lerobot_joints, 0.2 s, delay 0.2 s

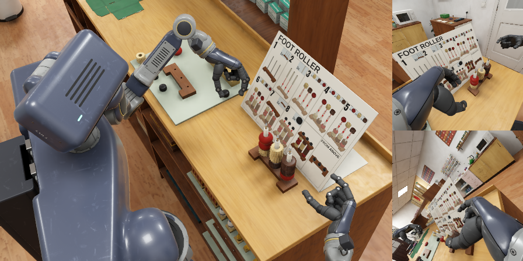R joints 53 24 -50 78 106 -64 4, 523 -106 1022, -11 99 0, 99 11 0, 50, tips 15 3 124, 15 91 125, 6 44 75, -10 40 66, -21 39 60. L joints 68 47 -45 99 78 -96 2, 450 271 1056, -15 -48 -87, -95 30 0, 43, tips 15 -18 124, 24 -76 126, 6 -76 125, -10 -40 66, -22 -39 59. Torso joints 630. Base. Camera 103 -532 1972, 17 61 -78, 92 -38 -10
{"right_j1.pos": 52.8, "right_j2.pos": 24.0, "right_j3.pos": -49.7, "right_j4.pos": 77.7, "right_j5.pos": 106.4, "right_j6.pos": -64.2, "right_j7.pos": 3.9, "right_grip.pos": 52, "right_thumb_x.pos": 15.3, "right_thumb_y.pos": 2.6, "right_thumb_z.pos": 124.3, "right_index_x.pos": 15.5, "right_index_y.pos": 90.9, "right_index_z.pos": 125.2, "right_middle_x.pos": 6.1, "right_middle_y.pos": 43.5, "right_middle_z.pos": 74.7, "right_ring_x.pos": -9.7, "right_ring_y.pos": 40.1, "right_ring_z.pos": 66.4, "right_little_x.pos": -21.3, "right_little_y.pos": 39.0, "right_little_z.pos": 60.1, "left_j1.pos": 67.6, "left_j2.pos": 46.7, "left_j3.pos": -45.5, "left_j4.pos": 98.8, "left_j5.pos": 77.9, "left_j6.pos": -95.9, "left_j7.pos": 2.4, "left_grip.pos": 45, "left_thumb_x.pos": 15.2, "left_thumb_y.pos": -18.0, "left_thumb_z.pos": 124.3, "left_index_x.pos": 23.6, "left_index_y.pos": -75.9, "left_index_z.pos": 125.6, "left_middle_x.pos": 6.4, "left_middle_y.pos": -76.0, "left_middle_z.pos": 125.4, "left_ring_x.pos": -9.8, "left_ring_y.pos": -40.0, "left_ring_z.pos": 66.0, "left_little_x.pos": -21.6, "left_little_y.pos": -38.8, "left_little_z.pos": 59.4, "t1.pos": 629.8, "forward.pos": 0.0, "left.pos": 0.0, "turn_left.pos": 0.0}

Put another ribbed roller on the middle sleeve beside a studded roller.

{"right_j1.pos": 54.8, "right_j2.pos": 23.4, "right_j3.pos": -49.1, "right_j4.pos": 78.3, "right_j5.pos": 105.6, "right_j6.pos": -65.5, "right_j7.pos": 4.2, "right_grip.pos": 52, "right_thumb_x.pos": 15.3, "right_thumb_y.pos": 2.6, "right_thumb_z.pos": 124.3, "right_index_x.pos": 15.5, "right_index_y.pos": 91.0, "right_index_z.pos": 125.2, "right_middle_x.pos": 6.1, "right_middle_y.pos": 43.2, "right_middle_z.pos": 74.7, "right_ring_x.pos": -9.7, "right_ring_y.pos": 40.1, "right_ring_z.pos": 66.6, "right_little_x.pos": -20.6, "right_little_y.pos": 39.2, "right_little_z.pos": 59.3, "left_j1.pos": 67.6, "left_j2.pos": 46.7, "left_j3.pos": -45.5, "left_j4.pos": 98.8, "left_j5.pos": 77.9, "left_j6.pos": -95.9, "left_j7.pos": 2.4, "left_grip.pos": 45, "left_thumb_x.pos": 15.0, "left_thumb_y.pos": -18.1, "left_thumb_z.pos": 124.3, "left_index_x.pos": 23.6, "left_index_y.pos": -76.4, "left_index_z.pos": 125.6, "left_middle_x.pos": 6.4, "left_middle_y.pos": -75.9, "left_middle_z.pos": 125.4, "left_ring_x.pos": -9.8, "left_ring_y.pos": -40.0, "left_ring_z.pos": 66.2, "left_little_x.pos": -21.0, "left_little_y.pos": -39.6, "left_little_z.pos": 58.6, "t1.pos": 629.7, "forward.pos": 0.0, "left.pos": 0.0, "turn_left.pos": 1.4}
